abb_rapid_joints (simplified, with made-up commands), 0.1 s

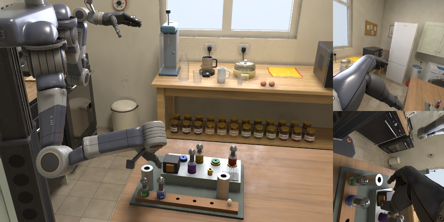R joints 80 32 -66 90 78 -106 -130, 387 -262 156, 40 27 -88, -54 84 2, 30, tips 16 15 124, 15 78 126, 6 44 74, -10 41 66, -22 39 60. L joints 82 39 -14 133 84 -92 42, 365 307 512, 58 -60 -55, -81 -44 -38, 96, tips 15 12 123, 21 -106 124, 4 -106 125, -13 -107 122, -28 -104 102. Torso joints 750. Base. Camera 281 -1220 797, 15 89 -42, 99 -17 -2
T_ROB_R: MoveAbsJ [79.9,32.2,-66.2,89.8,77.8,-106.4,-130.5], v10, fine, tool0;
T_ROB_R: g_MoveTo 30.5;
T_ROB_R: Set_thumb [15.5,15.5,124.1];
T_ROB_R: Set_index [15.2,78.4,125.5];
T_ROB_R: Set_middle [6.2,43.5,74.1];
T_ROB_R: Set_ring [-9.9,40.7,66.4];
T_ROB_R: Set_little [-21.5,38.7,59.7];
T_ROB_L: MoveAbsJ [82.0,38.8,-13.9,133.3,83.7,-92.3,41.9], v10, fine, tool0;
T_ROB_L: g_MoveTo 96.0;
T_ROB_L: Set_thumb [15.0,12.0,123.1];
T_ROB_L: Set_index [21.1,-105.6,124.2];
T_ROB_L: Set_middle [4.0,-106.2,125.3];
T_ROB_L: Set_ring [-12.6,-106.9,121.5];
T_ROB_L: Set_little [-28.2,-104.4,102.2];
Set_torso [750.4];
Set_base [0.0,0.0,0.0];

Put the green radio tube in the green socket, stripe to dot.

T_ROB_R: MoveAbsJ [90.6,34.1,-77.4,88.5,81.6,-105.8,-143.1], v500, fine, tool0;
T_ROB_R: g_MoveTo 30.3;
T_ROB_R: Set_thumb [15.6,15.6,124.1];
T_ROB_R: Set_index [15.3,78.8,125.5];
T_ROB_R: Set_middle [6.0,43.6,73.8];
T_ROB_R: Set_ring [-9.9,40.7,65.9];
T_ROB_R: Set_little [-21.3,38.7,59.7];
T_ROB_L: MoveAbsJ [81.9,38.9,-14.0,133.3,83.5,-92.3,41.9], v10, fine, tool0;
Set_base [-0.2,-0.1,0.0];
